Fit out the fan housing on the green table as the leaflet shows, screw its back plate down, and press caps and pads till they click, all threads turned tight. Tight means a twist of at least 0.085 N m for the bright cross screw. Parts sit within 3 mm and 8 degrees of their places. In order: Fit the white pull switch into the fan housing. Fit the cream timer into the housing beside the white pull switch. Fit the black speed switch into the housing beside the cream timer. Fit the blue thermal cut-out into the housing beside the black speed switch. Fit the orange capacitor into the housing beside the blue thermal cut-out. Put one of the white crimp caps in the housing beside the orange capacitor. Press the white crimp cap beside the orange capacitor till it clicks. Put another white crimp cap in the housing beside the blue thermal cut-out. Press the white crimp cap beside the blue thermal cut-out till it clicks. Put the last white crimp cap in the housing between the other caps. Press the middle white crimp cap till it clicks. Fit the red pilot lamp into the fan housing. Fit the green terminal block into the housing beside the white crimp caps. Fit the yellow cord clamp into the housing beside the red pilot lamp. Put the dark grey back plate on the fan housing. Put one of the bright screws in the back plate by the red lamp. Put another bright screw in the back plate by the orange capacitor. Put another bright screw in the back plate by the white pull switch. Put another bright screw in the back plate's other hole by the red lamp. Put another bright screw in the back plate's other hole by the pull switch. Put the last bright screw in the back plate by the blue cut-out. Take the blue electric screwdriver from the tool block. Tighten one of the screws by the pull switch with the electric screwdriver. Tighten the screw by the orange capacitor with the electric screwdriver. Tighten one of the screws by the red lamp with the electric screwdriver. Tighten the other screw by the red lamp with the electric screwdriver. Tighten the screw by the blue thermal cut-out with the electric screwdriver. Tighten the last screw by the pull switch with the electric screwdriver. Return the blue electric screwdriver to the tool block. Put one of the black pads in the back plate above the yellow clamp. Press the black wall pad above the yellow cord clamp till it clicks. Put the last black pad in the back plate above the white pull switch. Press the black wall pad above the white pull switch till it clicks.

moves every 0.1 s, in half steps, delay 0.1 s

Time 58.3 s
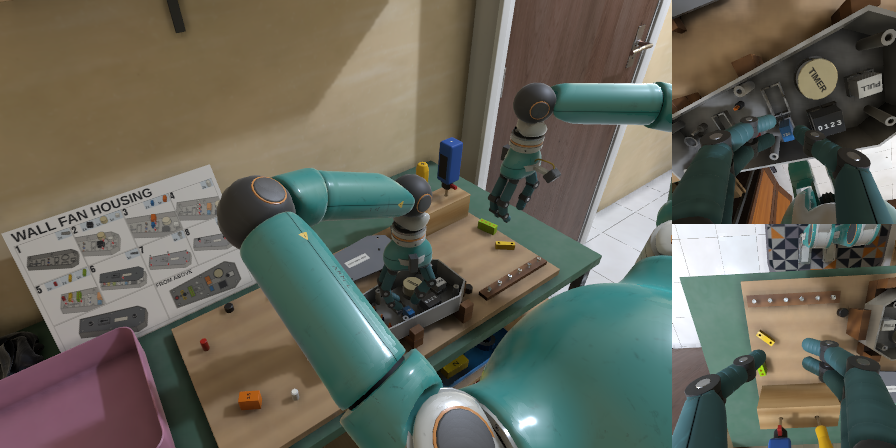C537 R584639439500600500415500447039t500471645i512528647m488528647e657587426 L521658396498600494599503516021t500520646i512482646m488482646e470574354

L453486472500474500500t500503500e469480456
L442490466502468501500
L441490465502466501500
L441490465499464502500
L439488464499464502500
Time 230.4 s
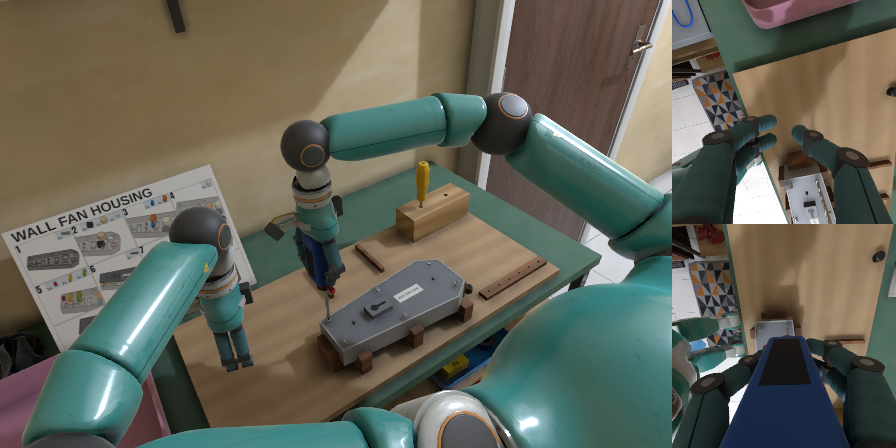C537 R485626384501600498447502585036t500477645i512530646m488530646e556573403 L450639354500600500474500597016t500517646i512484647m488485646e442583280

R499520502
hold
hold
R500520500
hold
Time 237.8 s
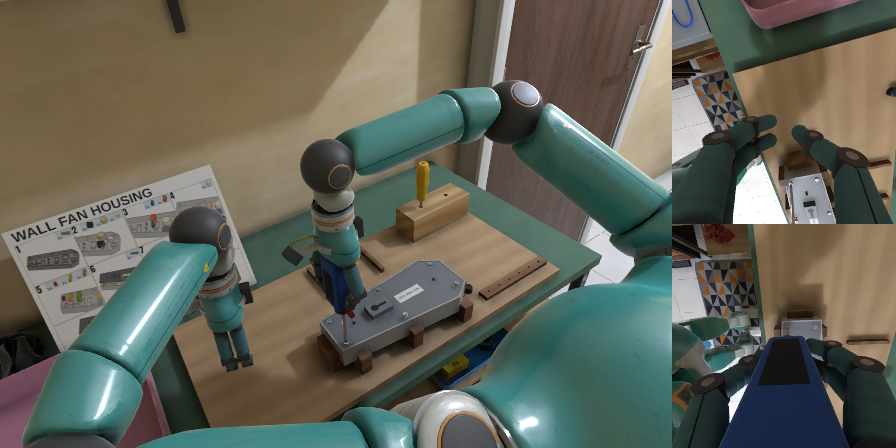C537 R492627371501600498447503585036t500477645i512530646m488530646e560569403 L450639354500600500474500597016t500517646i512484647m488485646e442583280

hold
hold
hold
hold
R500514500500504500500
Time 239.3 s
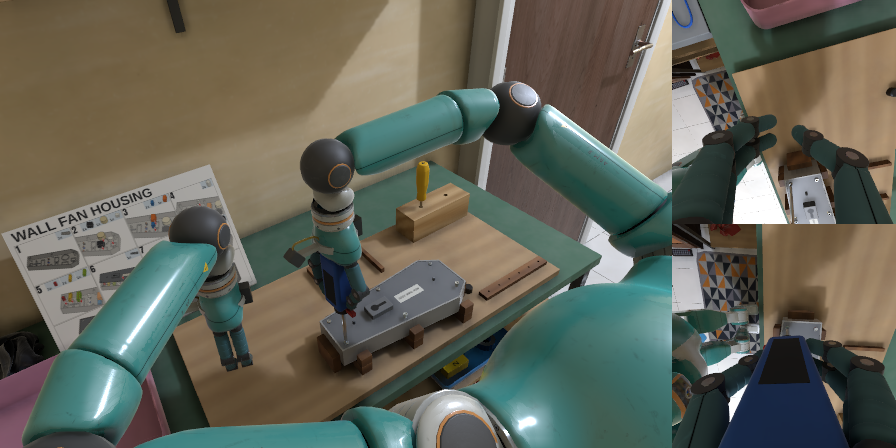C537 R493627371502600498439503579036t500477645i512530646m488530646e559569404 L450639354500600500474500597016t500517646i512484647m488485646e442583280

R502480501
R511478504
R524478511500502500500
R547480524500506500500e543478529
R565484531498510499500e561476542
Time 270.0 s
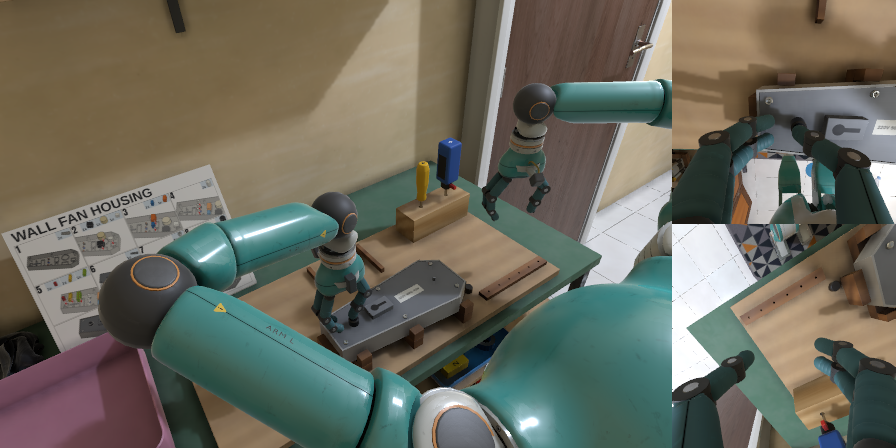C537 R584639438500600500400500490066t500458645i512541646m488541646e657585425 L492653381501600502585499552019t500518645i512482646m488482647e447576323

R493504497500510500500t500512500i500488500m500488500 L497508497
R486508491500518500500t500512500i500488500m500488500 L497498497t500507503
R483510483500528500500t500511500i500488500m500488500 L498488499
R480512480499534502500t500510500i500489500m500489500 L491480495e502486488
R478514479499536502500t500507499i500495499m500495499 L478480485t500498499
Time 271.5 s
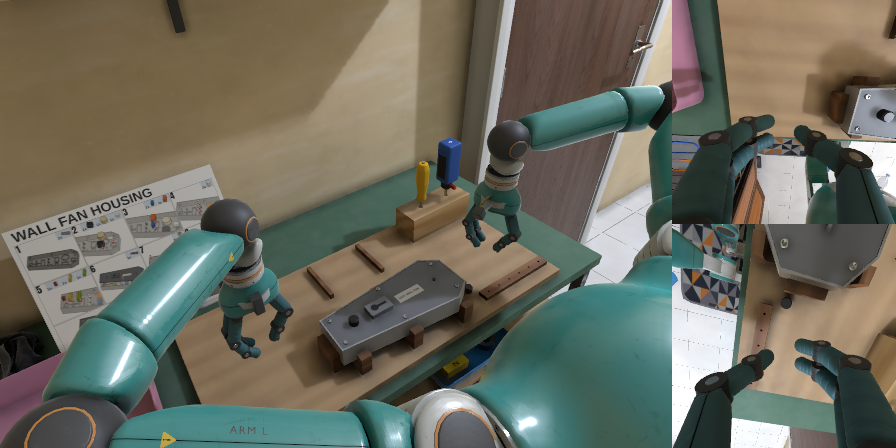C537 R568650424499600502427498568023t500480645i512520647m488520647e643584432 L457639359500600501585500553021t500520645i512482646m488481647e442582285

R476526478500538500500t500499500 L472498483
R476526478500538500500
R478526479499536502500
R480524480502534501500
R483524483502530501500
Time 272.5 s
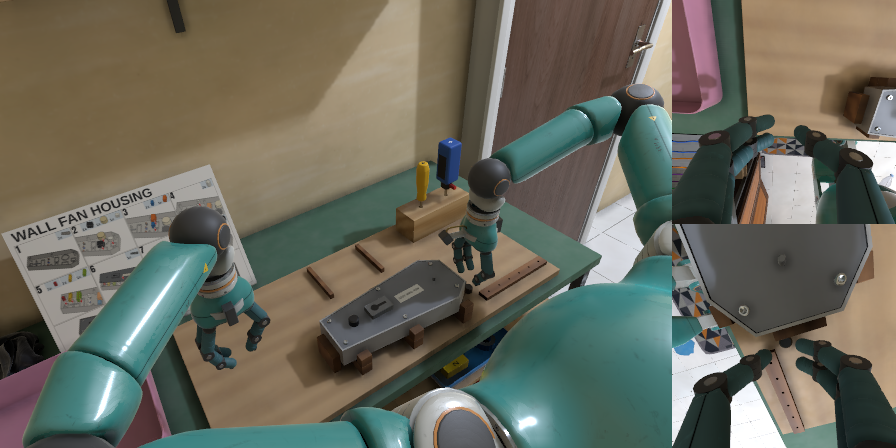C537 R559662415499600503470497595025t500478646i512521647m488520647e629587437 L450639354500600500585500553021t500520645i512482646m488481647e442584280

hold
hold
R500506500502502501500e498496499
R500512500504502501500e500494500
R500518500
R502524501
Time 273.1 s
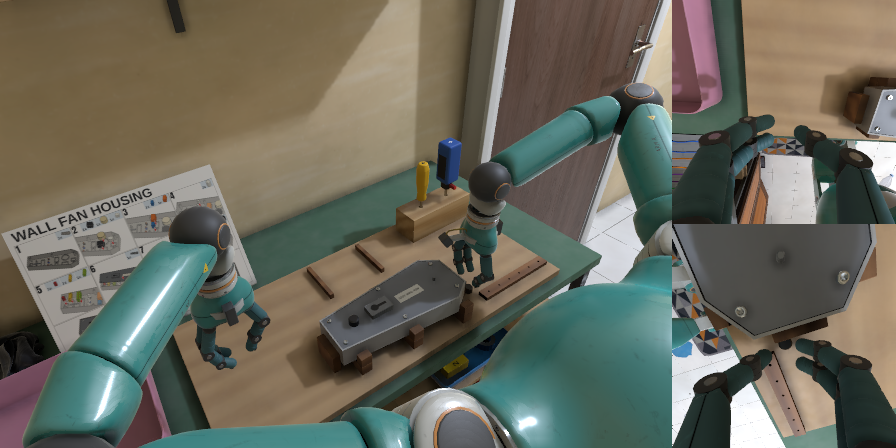C537 R559664416498600505471495596025t500478646i512521647m488520647e628587437 L450639354500600500585500553021t500520645i512482646m488481647e442584280

R500528500
R500528500
R500526500
R500524500
R500514500
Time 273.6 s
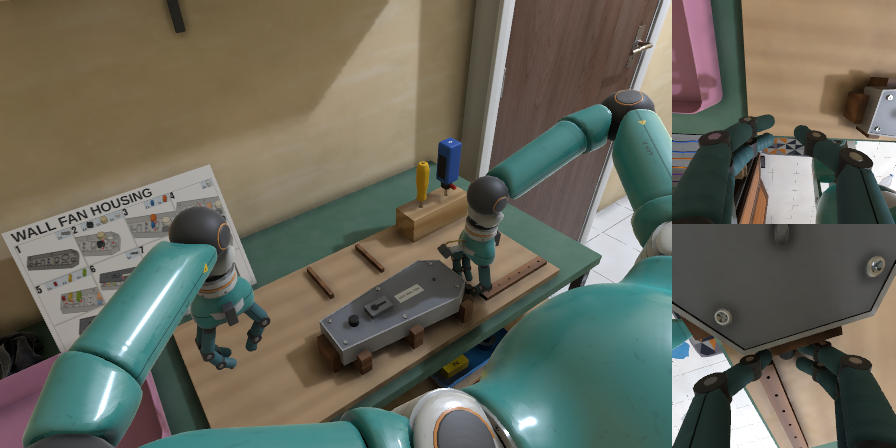C537 R559671416499600505471495596025t500478646i512521647m488520647e627590438 L450639354500600500585500553021t500520645i512482646m488481647e442584280

hold
hold
Rt500504500i500495500m500495500
Rt500505500
Rt500505500i500494500m500494500
Ri500498500m500498500
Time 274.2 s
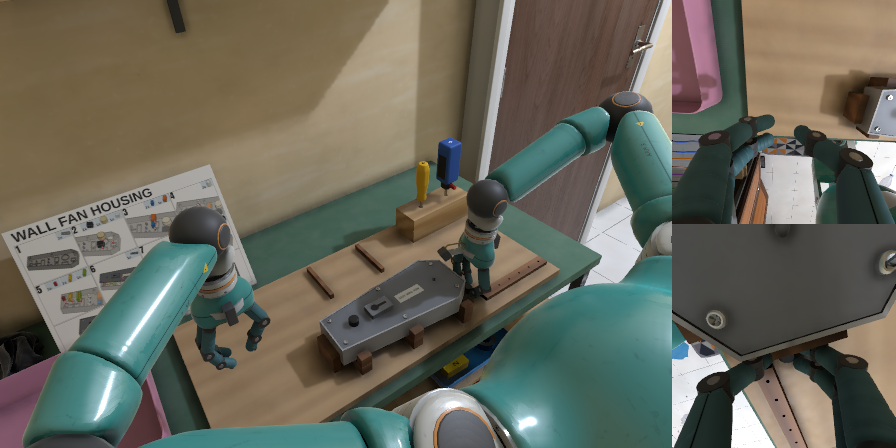C537 R559672416498600505471495596018t500482646i512517647m488517647e626591439 L450639354500600500585500553021t500520645i512482646m488481647e442584280

Rt500507498i500495498m500494498
Rt500503500i500498500m500498500
Rt500505498i500496498m500496498
Rt500509496i500492497m500493497
Rt500511495i500490496m500491496
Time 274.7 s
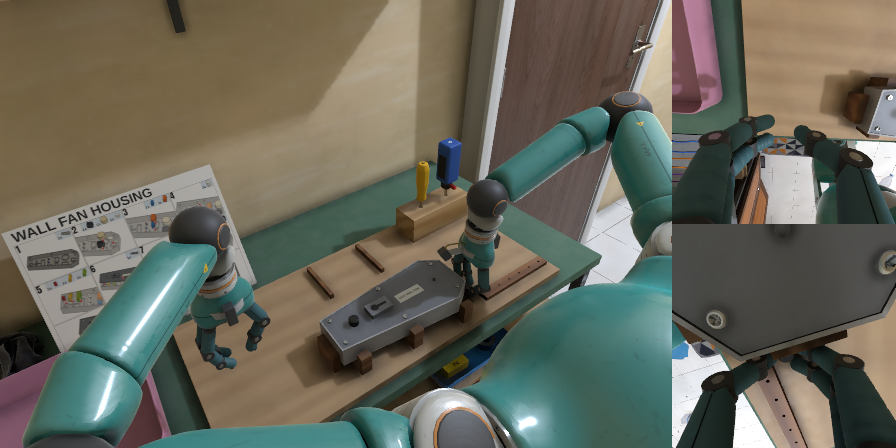C537 R559672416498600505471495596012t500485645i512515647m488514647e626591439 L450639354500600500585500553021t500520645i512482646m488481647e442584280

Rt500509496i500492497m500492497
Rt500510496i500491497
Rm500492497
hold
R500498500
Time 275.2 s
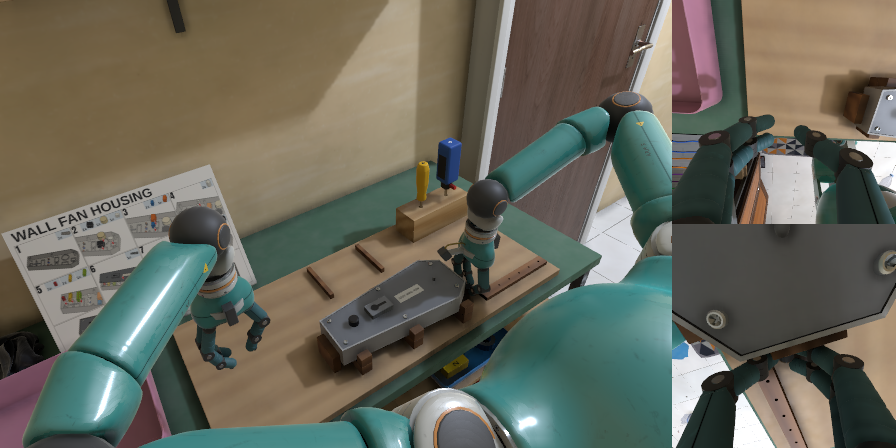C537 R559672416498600505471495596010t500486645i512513646m488513646e626591439 L450639354500600500585500553021t500520645i512482646m488481647e442584280

R500484500
R500468500
R500456500
R500448500
R496444499500498500500
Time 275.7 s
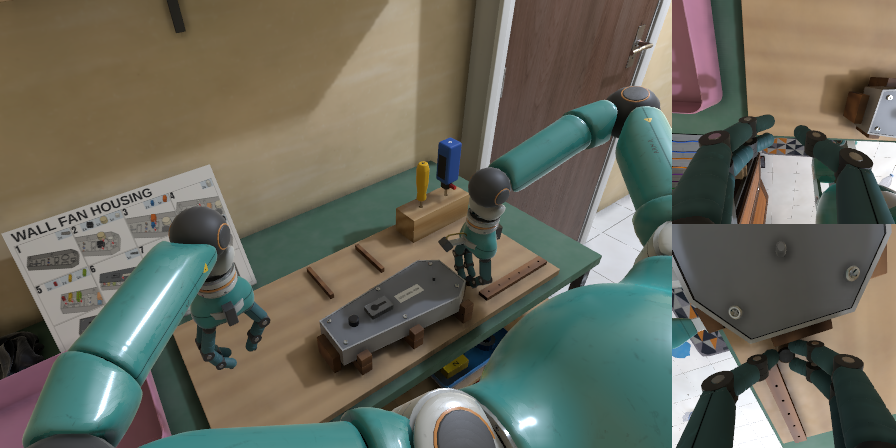C537 R559665416498600505471495596009t500486645i512513646m488513646e628588438 L450639354500600500585500553021t500520645i512482646m488481647e442584280

R489446496500496500500
R462452488498486499500e461476496
R433462479498476499500e430476499
R420476474499472497500e414486502
R424488476501472498500e416496501
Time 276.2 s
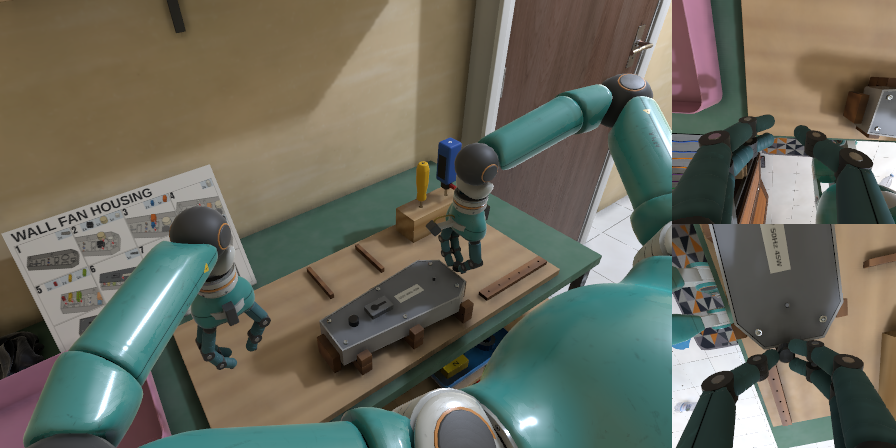C537 R549652412498600504459496591009t500486645i512513646m488513646e621582436 L450639354500600500585500553021t500520645i512482646m488481647e442584280

R447500482500480500500e441498497
R470512489499488502500
R487510495
hold
hold
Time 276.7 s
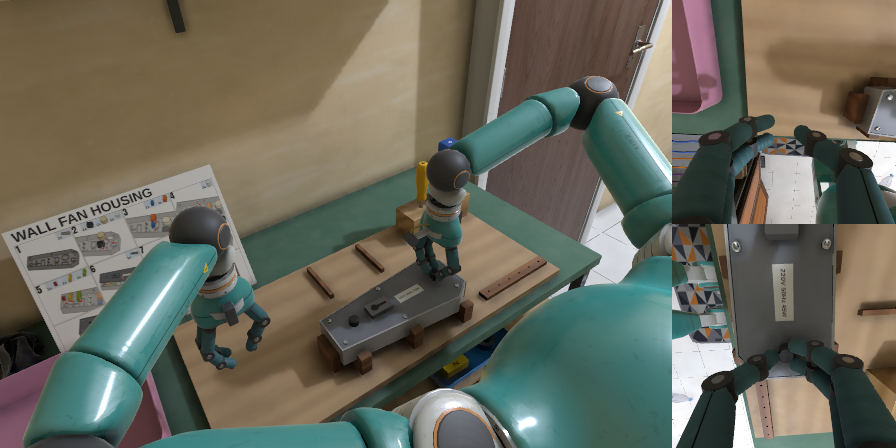C537 R538653409498600504447496585009t500486645i512513646m488513646e607582436 L450639354500600500585500553021t500520645i512482646m488481647e442584280

hold
Rt500509496i500492497m500493498
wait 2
R502502501500500504500
R504504501502502507500
R503504503502502505500t500508497
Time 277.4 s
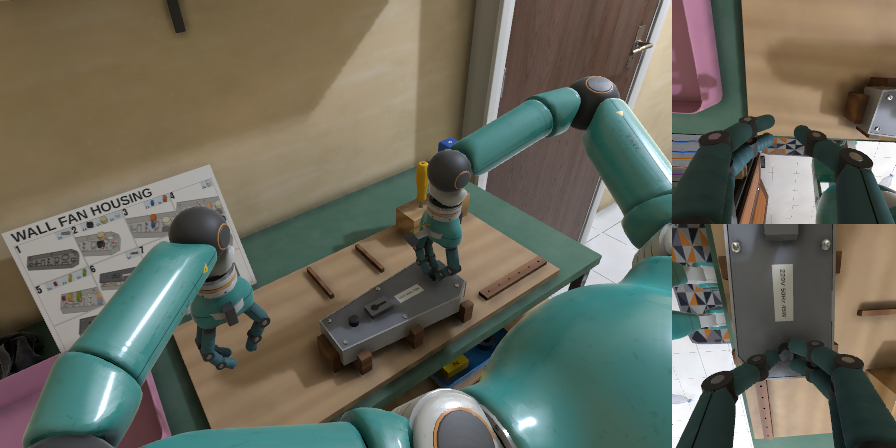C537 R539653409496600504447495585009t500486644i512513646m488513646e608582436 L450639354500600500585500553021t500520645i512482646m488481647e442584280

R502506501
R500508500
R500508500
R500508500
R500508500
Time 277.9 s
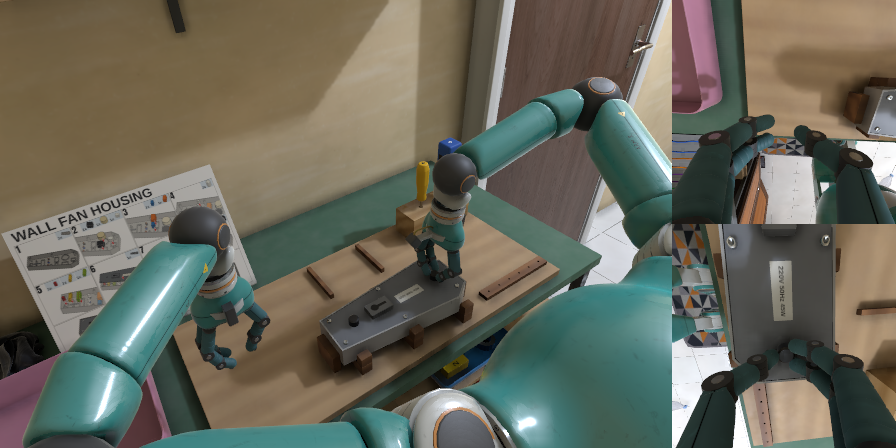C537 R539655409494600505448493585010t500486645i512513646m488513646e609583437 L450639354500600500585500553021t500520645i512482646m488481647e442584280

R500506500t500508497i500493498m500494498
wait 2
Rt500504499i500496499m500497499
Rt500499500i500500499m500499500
Rt500498500i500501500m500502500
Rt500497500i500503500m500503500
Ri500503500m500503500
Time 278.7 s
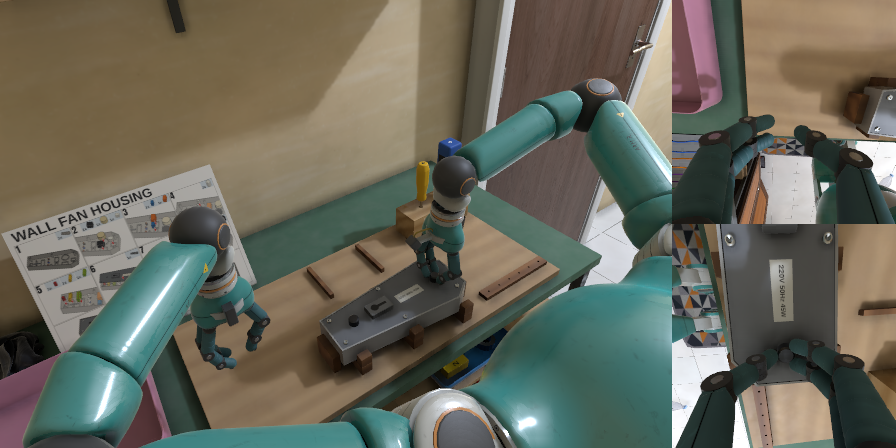C537 R539656409494600505448493585012t500484645i512514646m488513646e609583437 L450639354500600500585500553021t500520645i512482646m488481647e442584280

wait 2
Rt500499500i500501500m500502500
Rt500498500i500501500m500502500
Rm500502500
R500494500i500501500
R500484500
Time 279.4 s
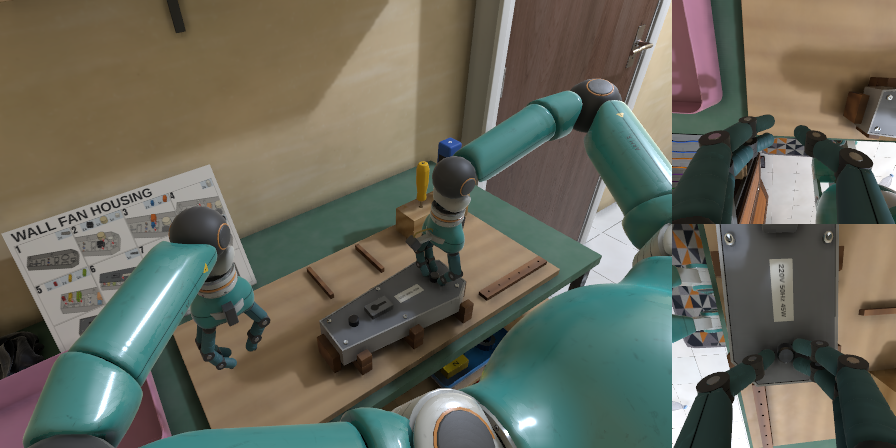C537 R539656409494600505448493585020t500481645i512518646m488518646e609583437 L450639354500600500585500553021t500520645i512482646m488481647e442584280

R496478505498500499500
R490482515495500496500
R485490522495500492500
R483498522495500492500
R489502517496500494500
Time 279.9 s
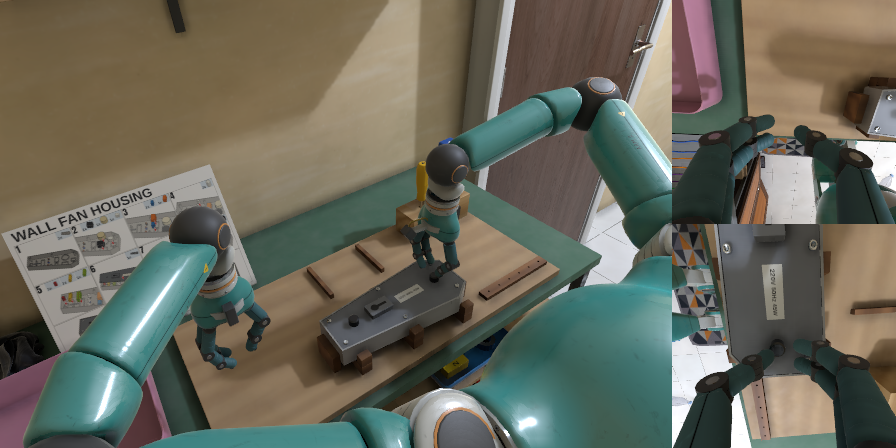C537 R537652412497600502448497585021t500481645i512518646m488518646e608583436 L450639354500600500585500553021t500520645i512482646m488481647e442584280

R495506509
R499508502
R500510500
R500510500
R500510500
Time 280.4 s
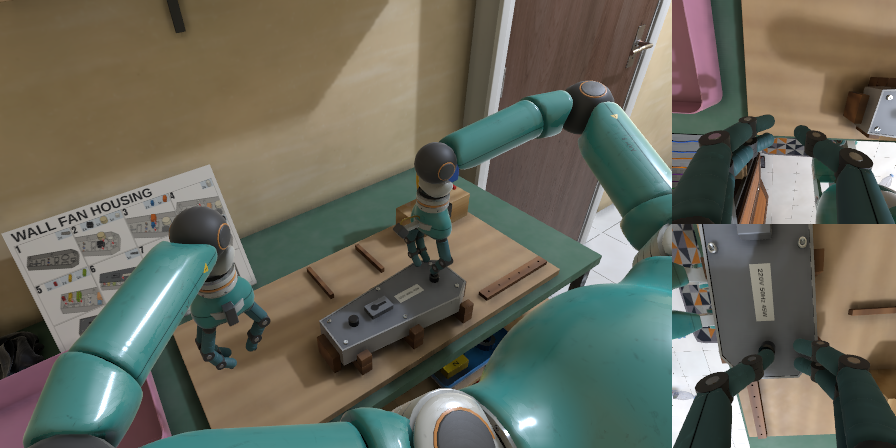C537 R536653414500600500448500585020t500481645i512518646m488518646e606584437 L450639354500600500585500553021t500520645i512482646m488481647e442584280

R499512502t500499501
R499514502
R499516502t500498502
R499518502t500497502
hold
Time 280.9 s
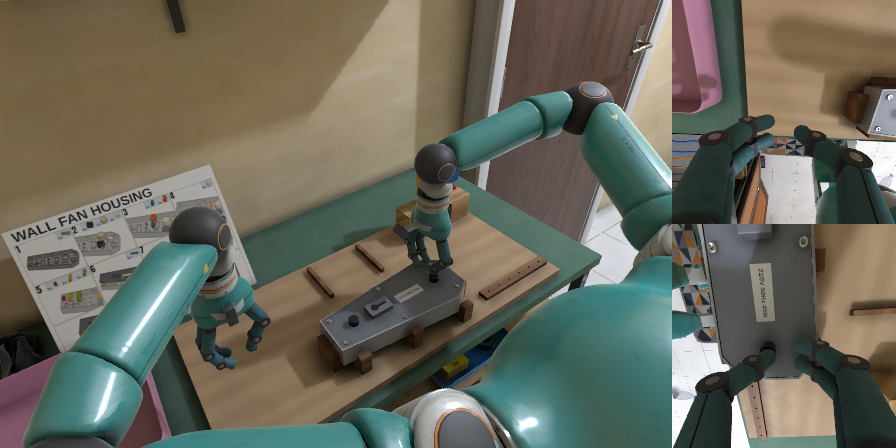C537 R536653414500600500448500585019t500482644i512518646m488518646e606584437 L450639354500600500585500553021t500520645i512482646m488481647e442584280

hold
Rt500496503
hold
Rt500496503
Rt500495503
hold
R499516502t500485502i500509500m500509500
R500508500t500477501i500515500m500515500
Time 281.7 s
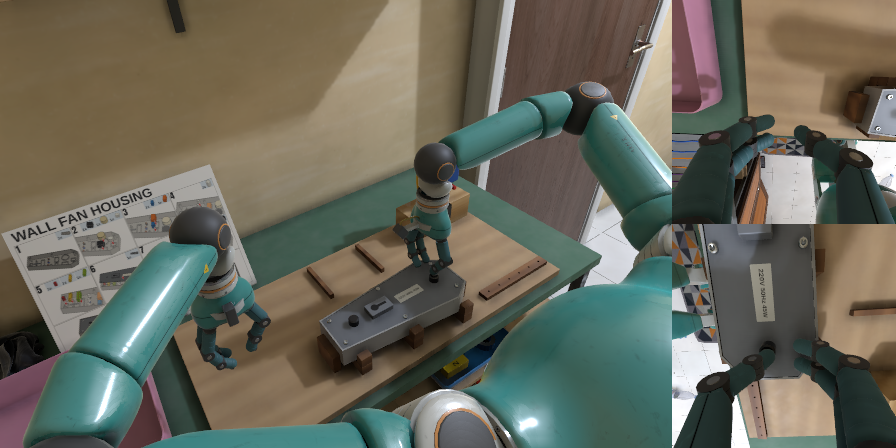C537 R536653414500600499448501585020t500481645i512518646m488518646e606585437 L450639354500600500585500553021t500520645i512482646m488481647e442584280

R502498501t500474501
R503486499t500476500
R508472501t500496499
R519464507t500507499e526478495
R539460517t500510500e547476494
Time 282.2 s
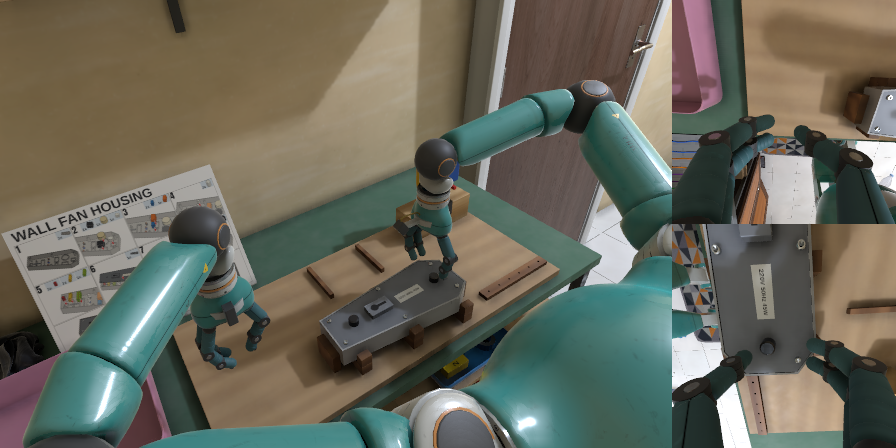C537 R536651414500600500448500585060t500456646i512532646m488532647e607583437 L450639354500600500585500553021t500520645i512482646m488481647e442584280

R564456528t500507500
R581456535500498500500
R586458539
R590460540
R590464538
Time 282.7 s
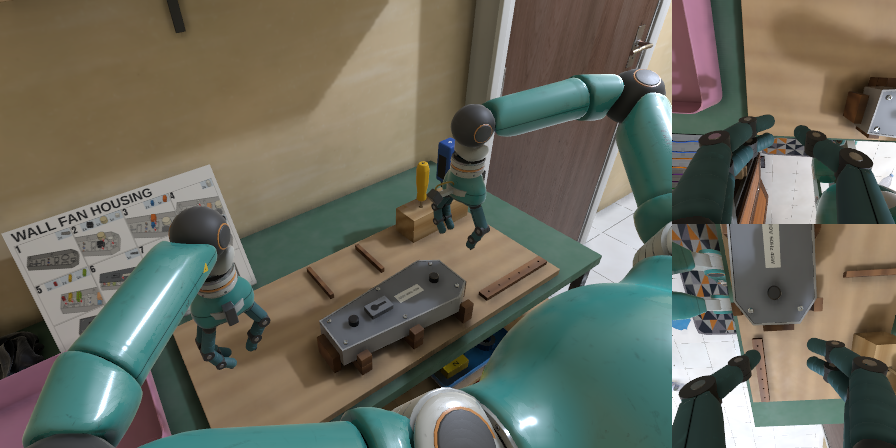C537 R554638422499600500447499585051t500465646i512533646m488533646e628580434 L450639354500600500585500553021t500520645i512482646m488481647e442584280

R590470540
R588474539
R575478533
R554486522
R533492515
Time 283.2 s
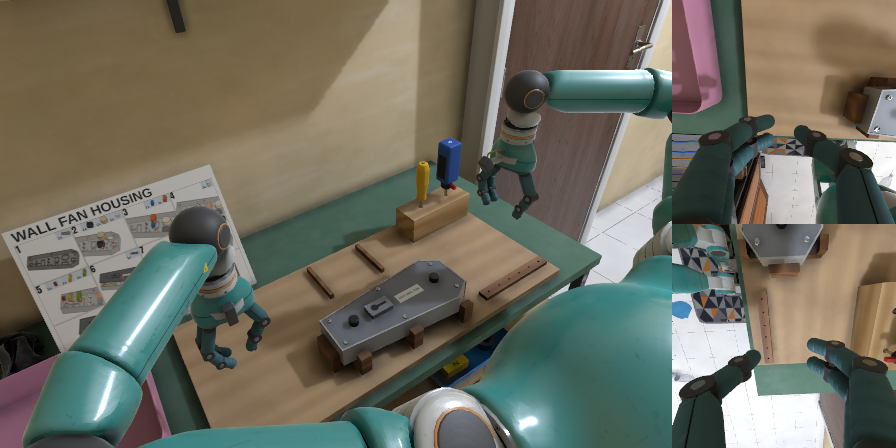C537 R578630432499600500447499585050t500466646i512533646m488533646e652582427 L450639354500600500585500553021t500520645i512482646m488481647e442584280

R512496507
hold
hold
hold
hold
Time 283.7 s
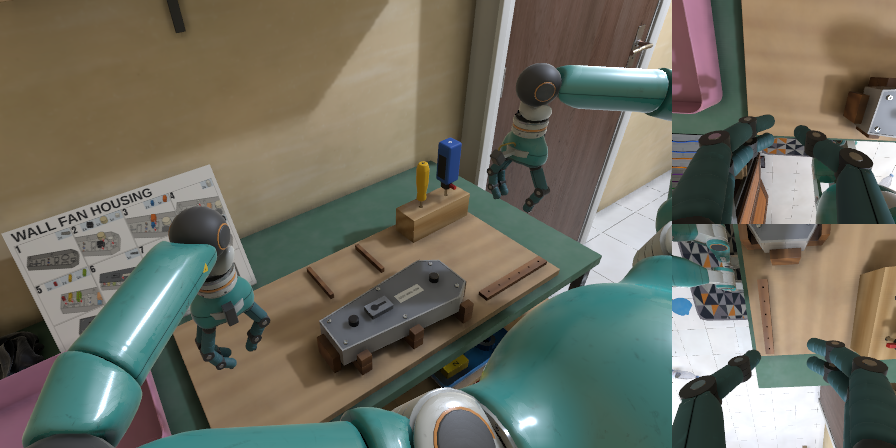C537 R582629434500600500447500585050t500466646i512533646m488533646e655583425 L450639354500600500585500553021t500520645i512482646m488481647e442584280

hold
hold
hold
hold
hold
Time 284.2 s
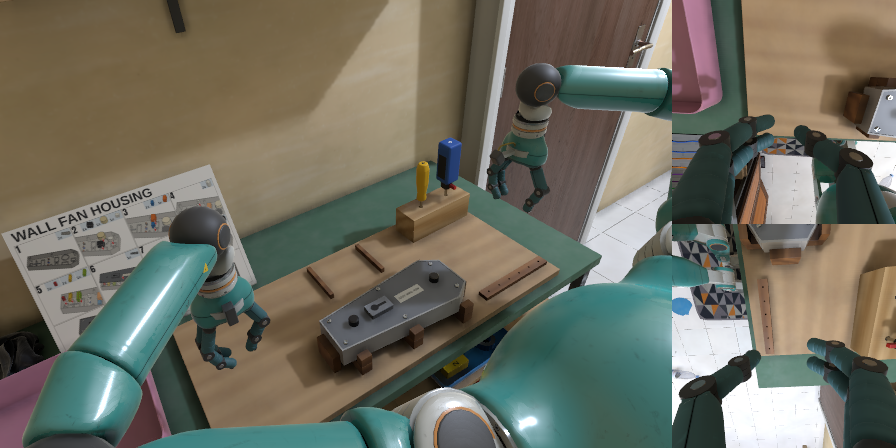C537 R582629434500600500447500585050t500466646i512533646m488533646e655583425 L450639354500600500585500553021t500520645i512482646m488481647e442584280

hold
hold
hold
hold
hold
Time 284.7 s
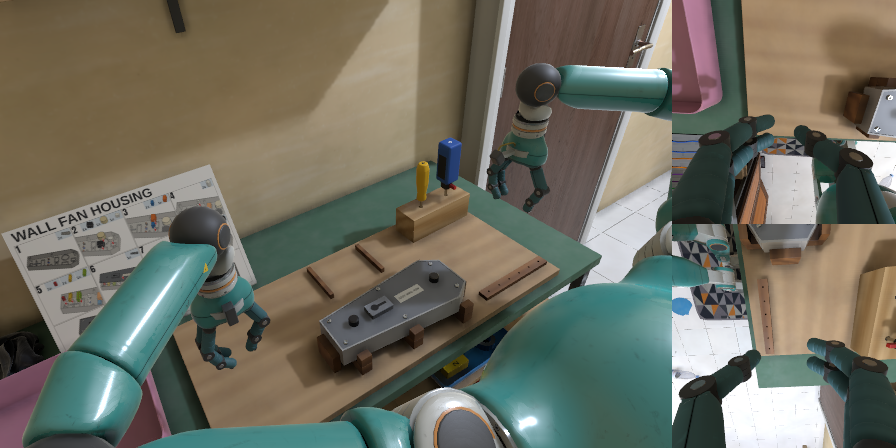C537 R582629434500600500447500585050t500466646i512533646m488533646e655583425 L450639354500600500585500553021t500520645i512482646m488481647e442584280

done
